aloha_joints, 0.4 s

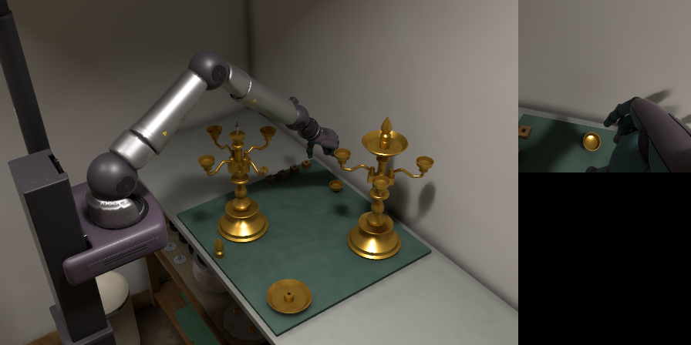R joints -13 63 -11 68 29 10 6, 764 107 184, 8 26 -96, 96 -27 1, 41, tips 15 9 124, 15 85 126, 6 44 74, -10 41 66, -21 39 60. Torso joints 892. Base. Camera -223 -1135 1258, 42 69 -59, 84 -53 -3
[-0.224, 1.104, -0.186, 1.188, 0.512, 0.174, 0.096, 0.43, 0.015, 0.009, 0.124, 0.015, 0.085, 0.126, 0.006, 0.044, 0.074, -0.010, 0.041, 0.066, -0.021, 0.039, 0.060, 0.892, 0.000, 0.000, 0.000]

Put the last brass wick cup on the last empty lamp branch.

[-0.040, 1.425, -0.017, 0.806, 0.483, 0.214, -0.023, 0.43, 0.015, 0.008, 0.124, 0.015, 0.086, 0.126, 0.006, 0.044, 0.074, -0.010, 0.041, 0.065, -0.021, 0.039, 0.060, 0.892, 0.000, 0.000, 0.000]
